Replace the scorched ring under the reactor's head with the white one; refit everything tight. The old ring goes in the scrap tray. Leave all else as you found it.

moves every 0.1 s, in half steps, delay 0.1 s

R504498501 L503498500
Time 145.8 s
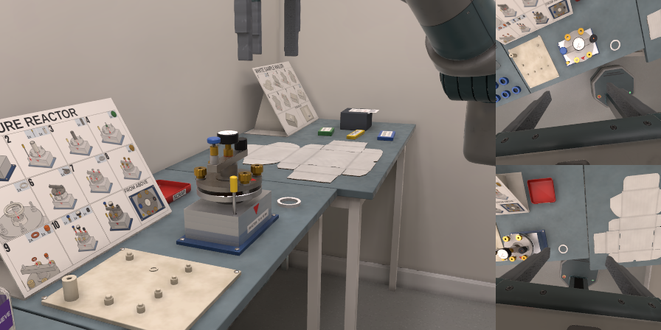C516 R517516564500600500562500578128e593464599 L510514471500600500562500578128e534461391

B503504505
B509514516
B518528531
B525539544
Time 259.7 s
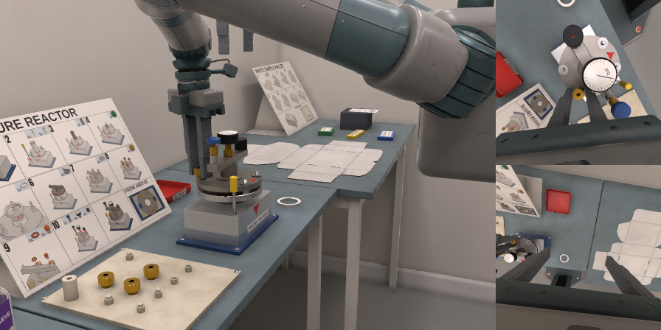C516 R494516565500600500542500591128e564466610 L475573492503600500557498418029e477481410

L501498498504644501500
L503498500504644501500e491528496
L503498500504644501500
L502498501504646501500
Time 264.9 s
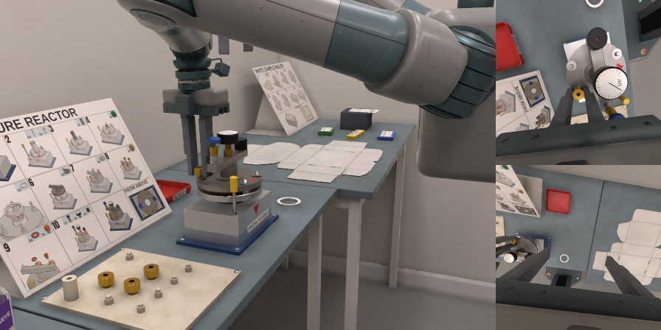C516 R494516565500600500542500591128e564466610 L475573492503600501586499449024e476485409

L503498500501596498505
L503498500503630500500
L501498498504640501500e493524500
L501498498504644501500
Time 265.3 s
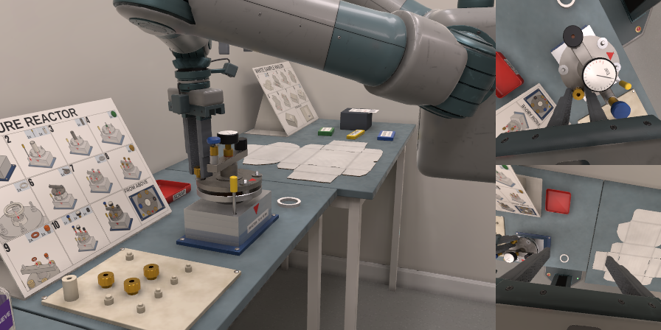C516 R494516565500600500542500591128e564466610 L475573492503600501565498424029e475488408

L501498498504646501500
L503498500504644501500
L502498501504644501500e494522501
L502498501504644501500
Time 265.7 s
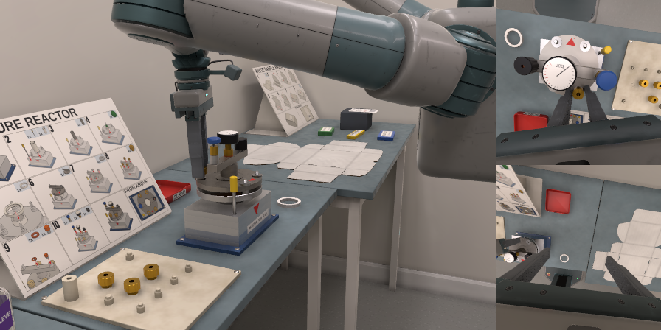C516 R494516565500600500542500591128e564466610 L475573492504600500475501403029e474492408

L503498500504644501500
L503498500504644501500e495520497
L503498500506646499500
L503498500506646499500
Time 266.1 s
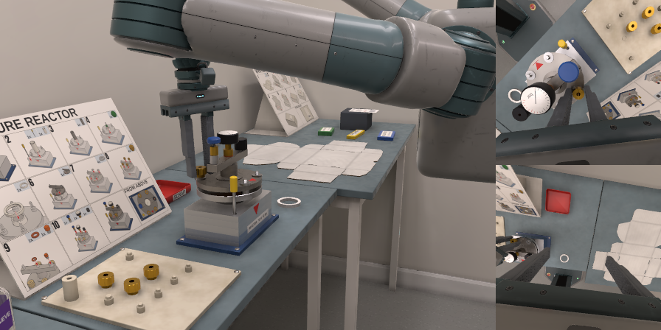C516 R494516565500600500542500591128e564466610 L475573492503600500411503455029e473496407

L503500500504644501500e496520499
L502498501506644502500
L502498501504644501500
L503498500504644501500e496518502
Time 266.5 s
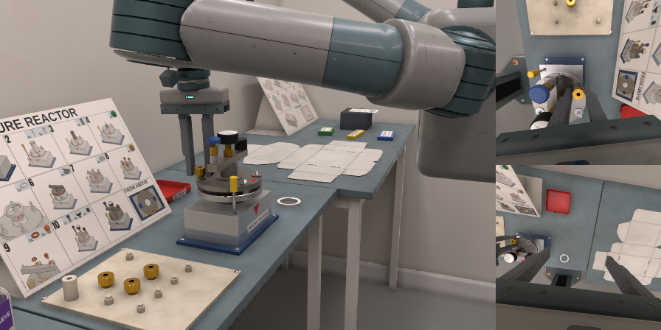C516 R494516565500600500542500591128e564466610 L475573492503600500408503538029e472499407

L503498500504644501500
L503500500504646501500
L502498501504646501500e497516505
L500498500504644501500
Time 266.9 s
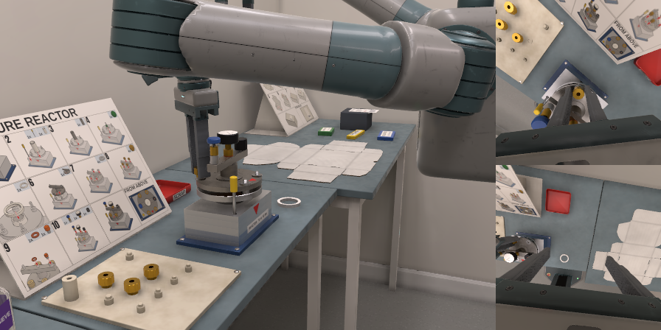C516 R494516565500600500542500591128e564466610 L475573492503600500458501591029e472502407

L502498501504644501500
L503498500504644501500e498514503
L503498500504644501500
L503498500504638501500
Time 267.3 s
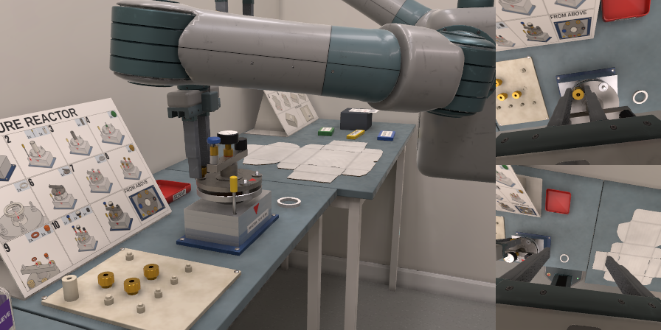C516 R494516565500600500542500591128e564466610 L475573492503600500551498586029e472504407

L503498500503568500500
L503498500498476499471e499496504
L501498498496402499500
L503498500494368501500
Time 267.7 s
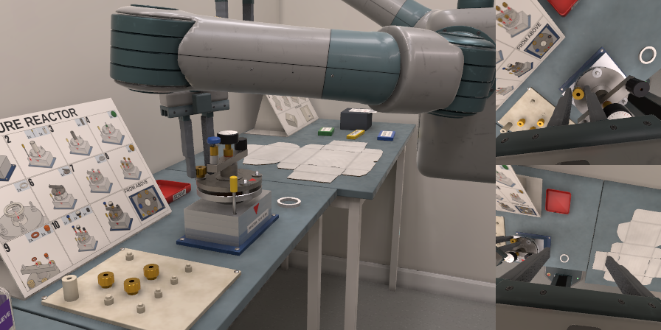C516 R494516565500600500542500591128e564466610 L475573492504600500584496554027e471506407

L503498500494358501500e501486506
L503498500496356499500
L503496500496354499500
L503496500496354499500e502484504
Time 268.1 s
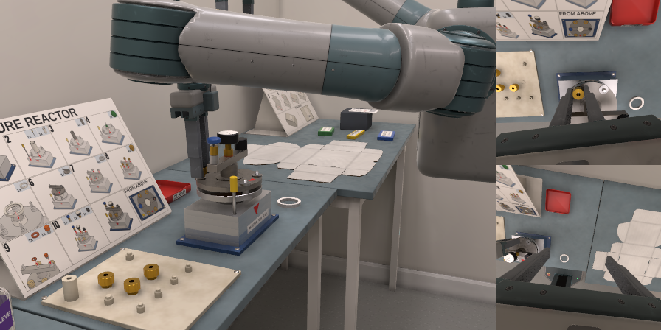C516 R494516565500600500542500591128e564466610 L475573492503600500520499598024e472503407

L503496500494354498500
L503496500494356498500
L503496500494356498500e501482508
L503498500494356498500
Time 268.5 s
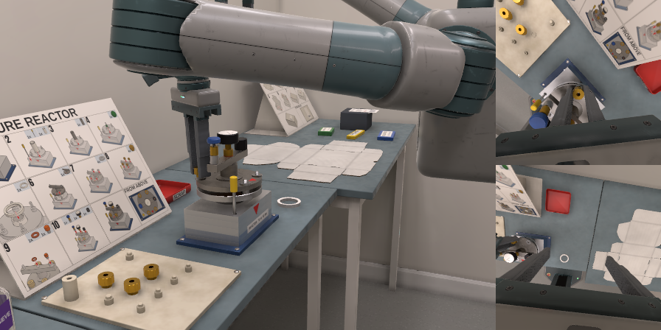C516 R494516565500600500542500591128e564466610 L475573492503600501439501579024e472501406

L503498500492354497500
L503498500492354497500e502480511
L503498500492356497500
L503498500495356497500
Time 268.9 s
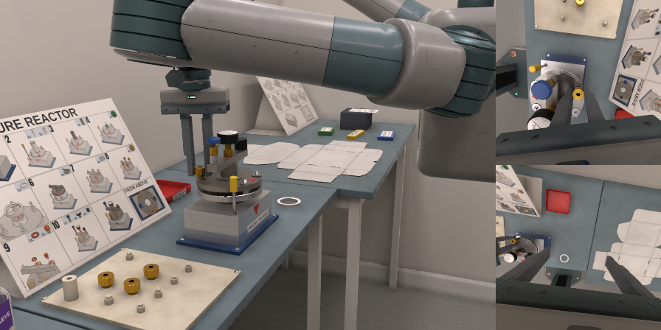C516 R494516565500600500542500591128e564466610 L475573492503600501401502516024e473498407

L503498500495356497500e503482507
L503498500497354498500
L503498500496354499500
L503498500496356499500
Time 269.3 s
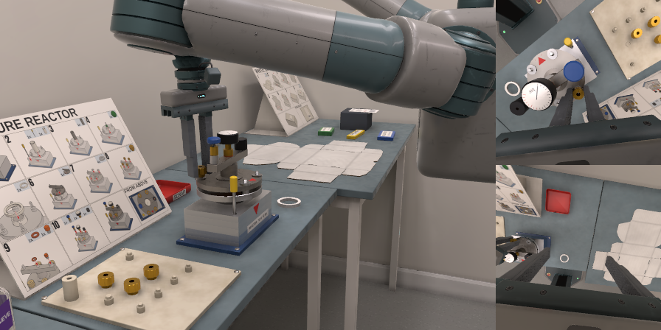C516 R494516565500600500542500591128e564466610 L475573492503600501430503428024e473494407

L503498500494356498500e503478510
L503498500494356498500
L503498500494356498500
L503498500493354500500e505476511
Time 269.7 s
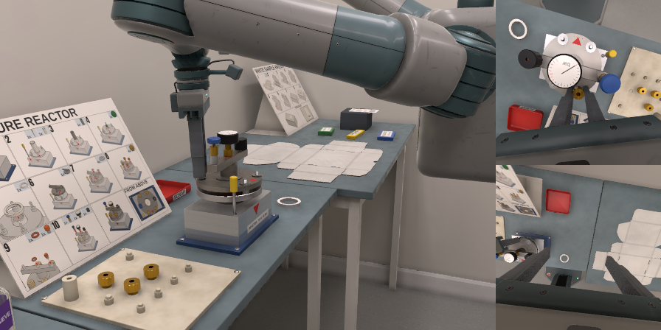C516 R494516565500600500542500591128e564466610 L475573492503600501498501400024e474490408

L503496500493356500500
L503496500494384498500
L503496500496430499500
hold
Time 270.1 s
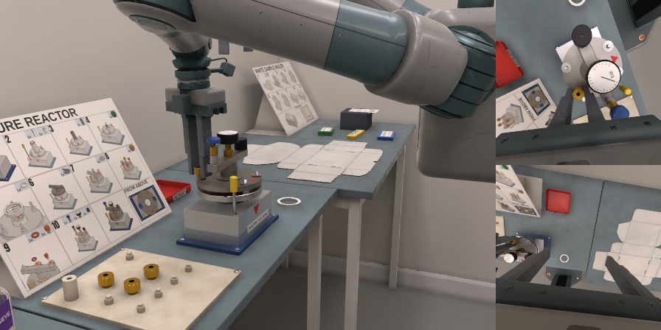C516 R494516565500600500542500591128e564466610 L475573492503600501579499438024e475486408

hold
hold
hold
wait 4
L503496500500548497510
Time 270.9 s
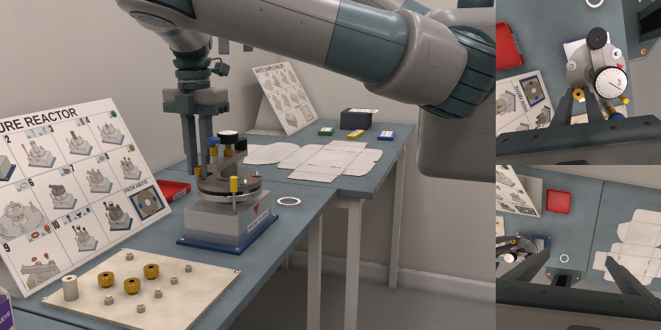C516 R494516565500600500542500591128e564466610 L475573492503600501586498449024e475486408

L503496500501596498505e495514504
L503496500503632500500
L502498501504640501500
L502498501504644501500
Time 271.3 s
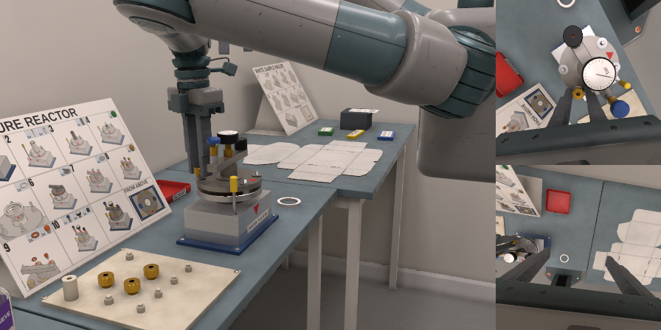C516 R494516565500600500542500591128e564466610 L475573492504600501556499417029e475488408

L503498500504644501500e493524500
L503498500504644501500
L503498500504644501500
L503498500504644501500e494524498
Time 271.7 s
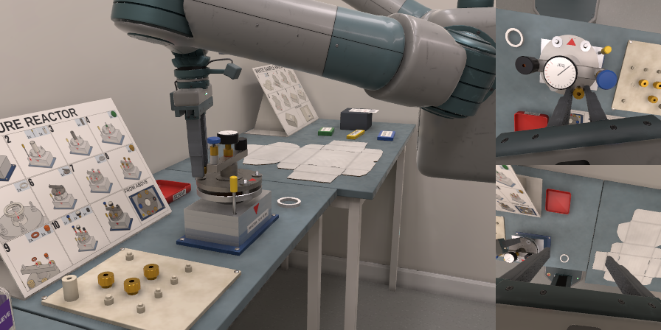C516 R494516565500600500542500591128e564466610 L475573492504600500475501403029e474492408

L501498498506644502500
L503498500506646502500e496520499
L503498500504646501500
L502498501504646501500
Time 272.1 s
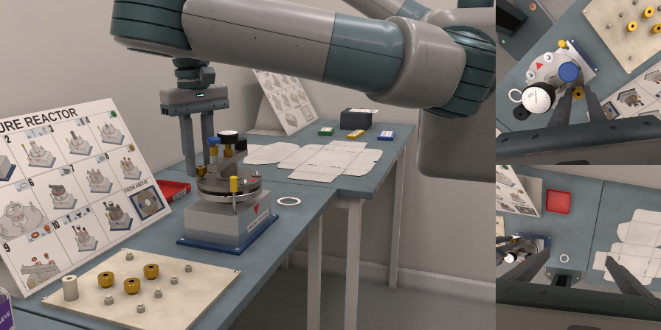C516 R494516565500600500542500591128e564466610 L475573492503600500411503455029e473496407

L503500500504644501500e496520502
L502498501506644499500
L503498500504644501500
L503498500504644501500e496518502
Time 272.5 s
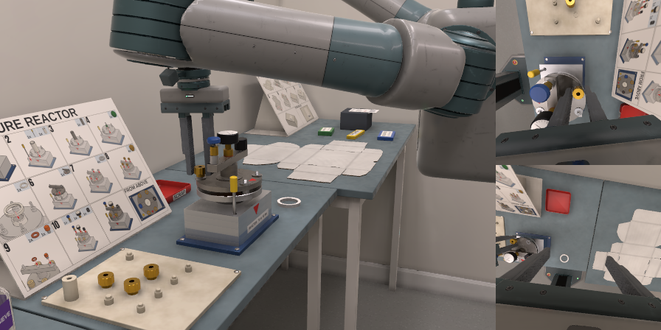C516 R494516565500600500542500591128e564466610 L475573492503600501408503538029e472499407

L503498500504644501500
L503498500504644501500
L502498501504644501500e497516505
L500498500504644501500
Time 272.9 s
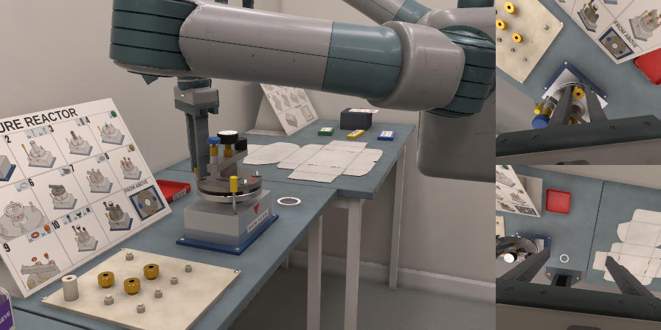C516 R494516565500600500542500591128e564466610 L475572492503600500468501595029e472502407

L502498501504646501500
L503500500504646501500e497518505
L503498500504646501500
L503498500504638501500
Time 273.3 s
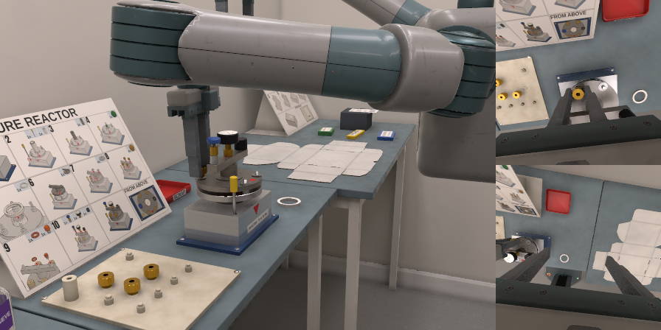C516 R494516565500600500542500591128e564466610 L475573492504600500551498586029e472505407

L503498500503568500500e499506502
L503498500500474500471
L501498498497400500500
L503498500494366501500e501484506
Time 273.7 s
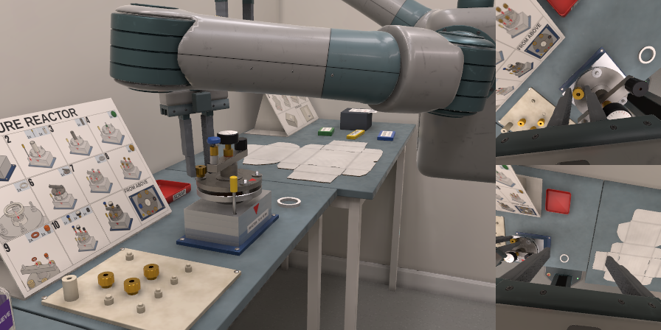C516 R494516565500600500542500591128e564466610 L475573492504600501584496554027e471506407

L503498500496358499500
L503498500494356498500
L503498500496356499500e501488506
L503498500494356498500
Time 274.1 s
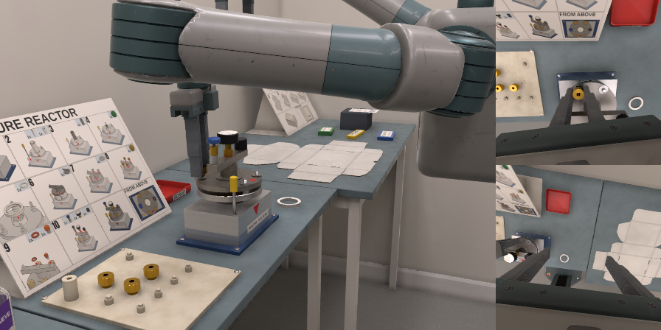C516 R494516565500600500542500591128e564466610 L475573492503600501520499598024e472503407

L503498500496356499500e502484504
L503498500494354498500
L503496500494354498500e503478507
L503496500494354498500
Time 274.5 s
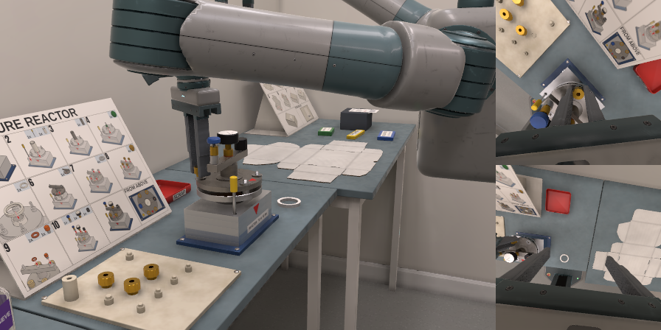C516 R494516565500600500542500591128e564466610 L475573492503600501448501585024e472501406

L503496500494356498500
L503496500492356497500
L503496500493356495500e502482511
L503496500495354497500
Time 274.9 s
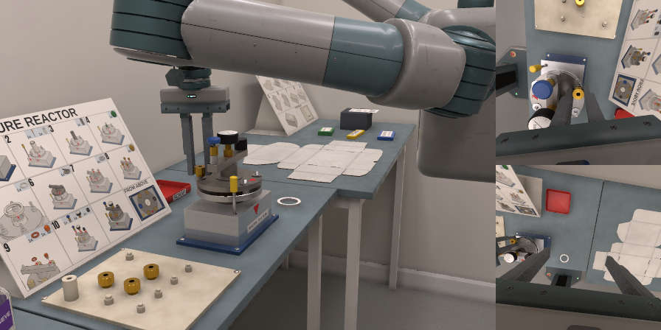C516 R494516565500600500542500591128e564466610 L475573492502600501400502506024e473498407

L503496500497354498500
L503496500496356499500e503482507
L503496500496356499500
L503496500496356499500e504476508
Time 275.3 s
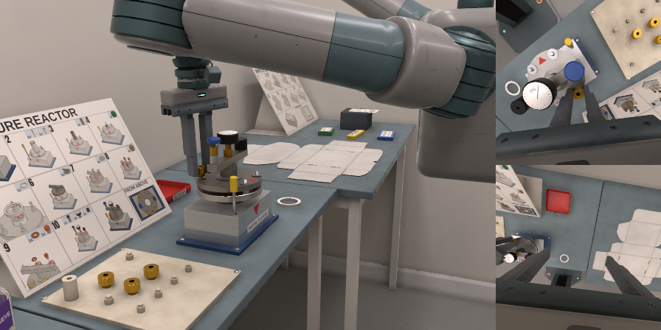C516 R494516565500600500542500591128e564466610 L475573492503600501430503428024e473494407

L503496500496354499500
L503496500494356498500
L503498500494356498500e505476511
L503498500494356498500
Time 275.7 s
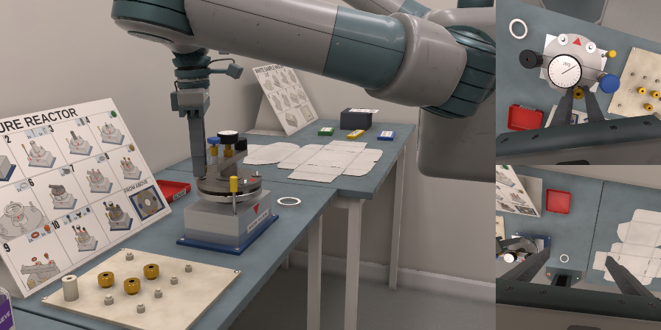C516 R494516565500600500542500591128e564466610 L475572492503600501509501400024e474490407

L503498500493356500500
L503498500494384498500
L503498500494430498500
hold
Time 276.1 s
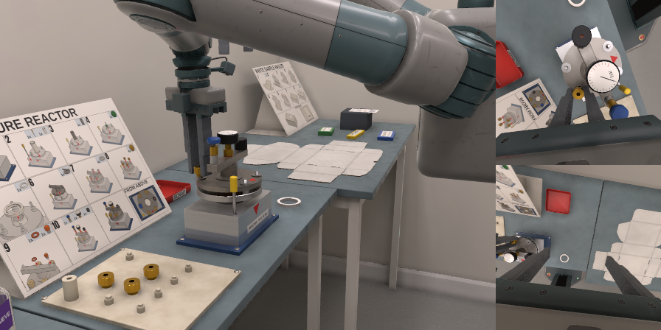C516 R494516565500600500542500591128e564466610 L475572492503600501578499438024e475486408

hold
hold
hold
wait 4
L503500500501548498510
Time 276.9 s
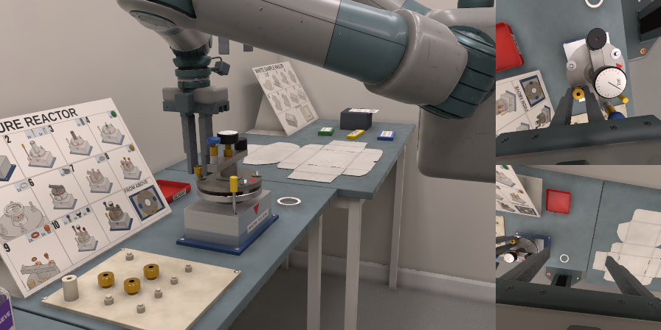C516 R494516565500600500542500591128e564466610 L475572492503600501586498448024e475486409

L503500500501594498505e493518503
L503500500503630500500
L502498501504640501500
L503498500504644501500e493524500
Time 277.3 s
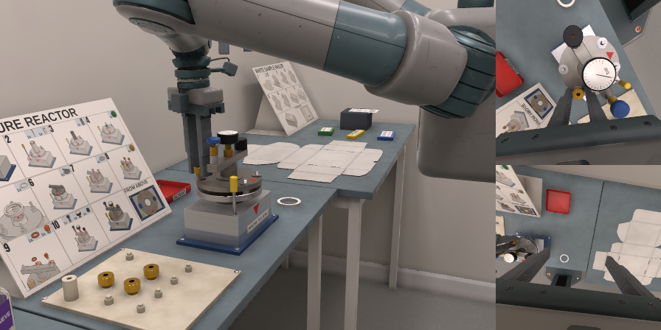C516 R494516565500600500542500591128e564466610 L475573492503600500557498418029e475488409

L503498500504646501500
L503496500504646501500
L503498500504644501500e494524501
L502498501506644499500
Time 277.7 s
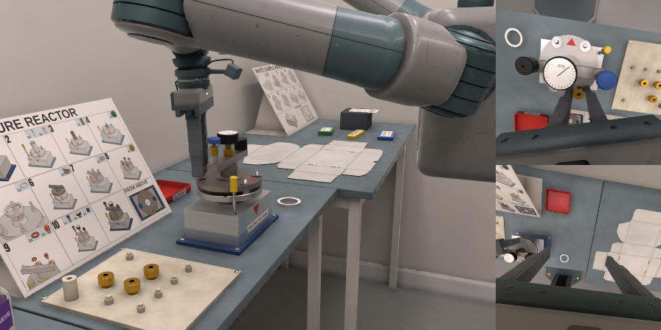C516 R494516565500600500542500591128e564466610 L475573492503600500475501403029e474492408

L503498500506644499500e496520499
L503498500504644501500
L503498500506644502500
L503498500504644501500e495522504
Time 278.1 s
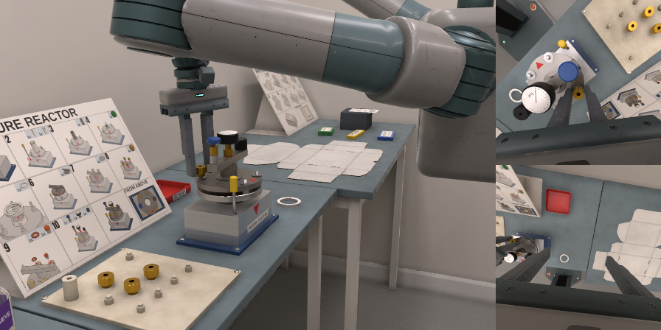C516 R494516565500600500542500591128e564466610 L475572492504600500411503455029e473495407

L501500498504646501500
L502498501504646501500e496516502
L503500500504644501500
L502498501504644501500
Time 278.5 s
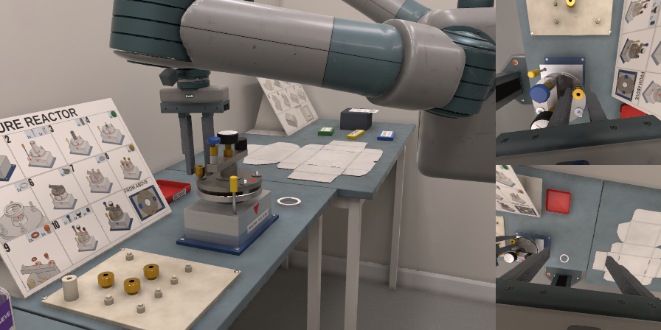C516 R494516565500600500542500591128e564466610 L475573492503600500408503538029e472499407

L503498500504644501500e496518502
L503498500504644501500
L503498500504644501500
L502498501504644501500e497518505
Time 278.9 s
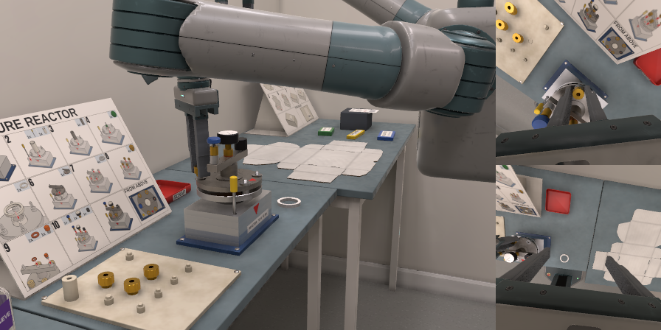C516 R494516565500600500542500591128e564466610 L475573492503600500468501595029e472502407

L502498501504646501500
L503498500504634501500e498514503
L503498500503560500500
L503498500498468499471
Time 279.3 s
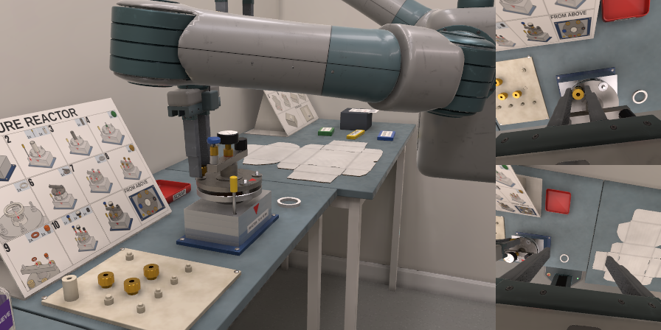C516 R494516565500600500542500591128e564466610 L475573492503600500550498587029e472505407

L503498500496396499500e501486506
L502498501496366499500
L502496501494356501500
L503496500494356501500e502484501
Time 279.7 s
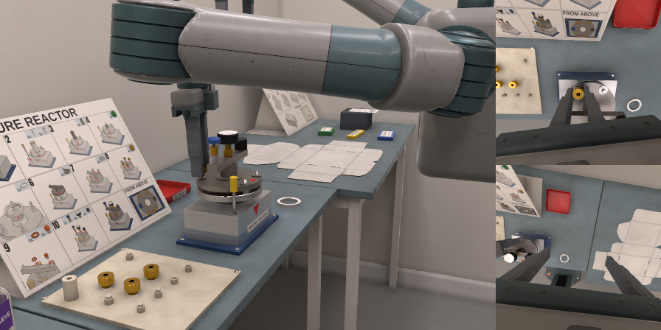C516 R494516565500600500542500591128e564466610 L475573492504600501516499599024e472503407

L503494500494354498500
L503492500494356498500
L503492500494354498500e503478507
L503490500494356498500e503474510
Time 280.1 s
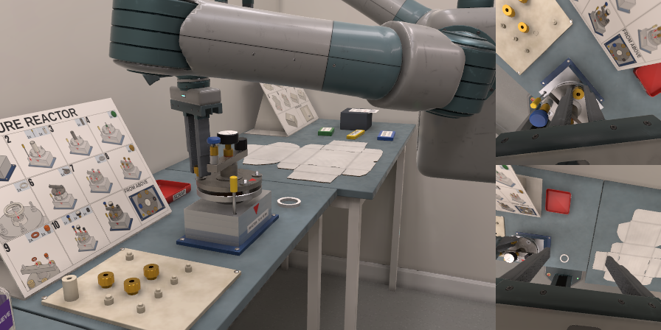C516 R494516565500600500542500591128e564466610 L475572492503600501436501576024e472501406

L503490500494354498500e503474510
L503490500492356497500e502478511
L503490500494354498500e502482511
L503490500494356498500e503480507
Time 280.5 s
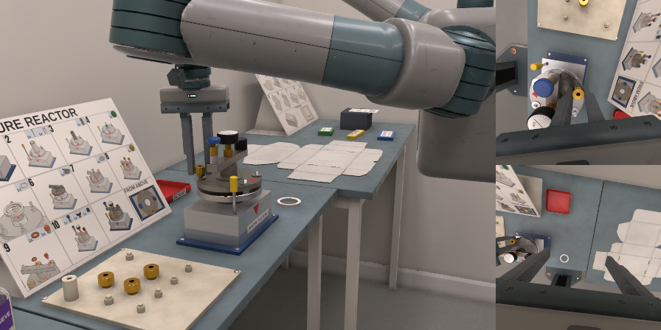C516 R494516565500600500542500591128e564466610 L475572492503600501400503501024e473497407

L503490500495356497500e504478505
L503490500497356498500
L503490500496354499500
L503490500496354499500
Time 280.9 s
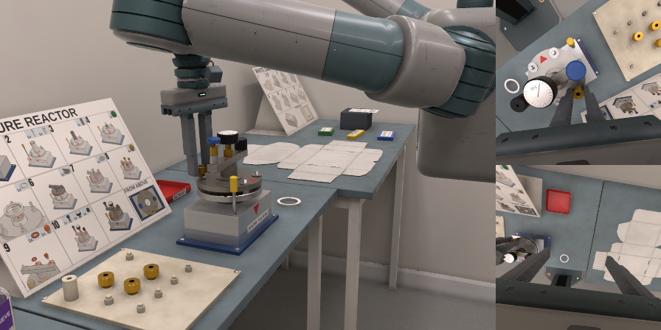C516 R494516565500600500542500591128e564466610 L475572492503600500433503426024e474493407

L503490500494354498500e506472509
L503490500494356498500
L503490500494356498500
L503490500493356500500
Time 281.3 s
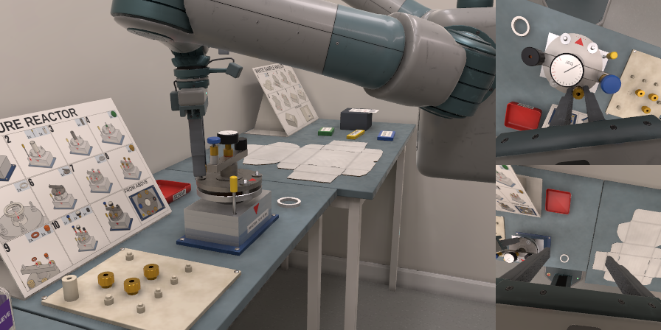C516 R494516565500600500542500591128e564466610 L475572492504600501513500401024e475489408

L503490500493358500500
L503492500496394499500
L503500500497440500500
hold
